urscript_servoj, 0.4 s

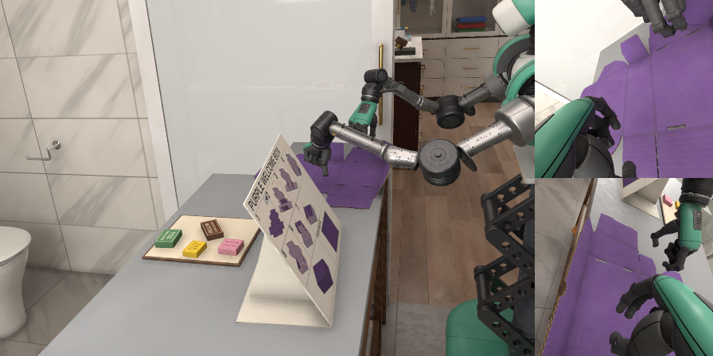R joints 52 21 -31 96 58 -98 -26, 516 -81 95, -5 -14 -99, 36 92 -15, 26, tips 16 29 123, 23 69 124, 6 69 124, -10 40 64, -21 39 58. L joints 64 23 -40 65 74 -74 -44, 632 102 59, 4 -5 -100, -40 91 -6, 28, tips 16 -17 107, 16 -77 107, 6 -43 74, -10 -40 65, -21 -39 59. Torso joints 242. Base. Camera 299 1531 645, 32 -87 -38, -95 -31 -8
servoj([0.9145, 0.3715, -0.5348, 1.6763, 1.0101, -1.7069, -0.4542]) # right
rq_move(187) # right
set_thumb([0.016, 0.029, 0.123]) # right
set_index([0.023, 0.069, 0.124]) # right
set_middle([0.006, 0.069, 0.124]) # right
set_ring([-0.010, 0.040, 0.064]) # right
set_little([-0.021, 0.039, 0.058]) # right
servoj([1.1156, 0.4030, -0.7005, 1.1385, 1.2870, -1.2856, -0.7733]) # left
rq_move(181) # left
set_thumb([0.016, -0.017, 0.107]) # left
set_index([0.016, -0.077, 0.107]) # left
set_middle([0.006, -0.043, 0.074]) # left
set_ring([-0.010, -0.040, 0.065]) # left
set_little([-0.021, -0.039, 0.059]) # left
set_torso([0.242])
set_base([0.000, 0.000, 0.0000])

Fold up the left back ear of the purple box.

servoj([0.8128, 0.3855, -0.5662, 1.6392, 0.9717, -1.5867, -0.5282]) # right
rq_move(147) # right
set_thumb([0.015, 0.020, 0.124]) # right
set_index([0.023, 0.075, 0.125]) # right
set_middle([0.006, 0.075, 0.125]) # right
set_ring([-0.010, 0.040, 0.066]) # right
set_little([-0.021, 0.039, 0.060]) # right
servoj([1.1019, 0.3698, -0.6814, 0.9755, 1.2763, -1.1898, -0.8410]) # left
rq_move(178) # left
set_thumb([0.016, -0.016, 0.107]) # left
set_index([0.016, -0.078, 0.107]) # left
set_middle([0.006, -0.044, 0.075]) # left
set_base([0.000, 0.000, -0.0001])
